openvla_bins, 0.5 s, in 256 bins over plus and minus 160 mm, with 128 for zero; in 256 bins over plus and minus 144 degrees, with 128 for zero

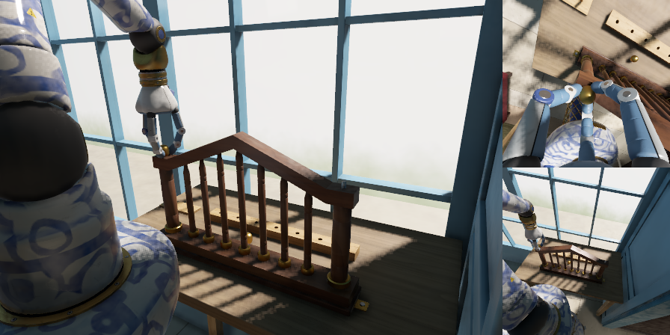R -208 -42 801, 4 94 34, 81 17 -57, 18, tips 0 -16 146, 17 7 146, -14 10 146. Base. Camera 473, -4 -94 -34

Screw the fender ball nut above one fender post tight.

128 128 128 128 128 128 65 128 108 134 150 138 138 108 140 138 128 128 128
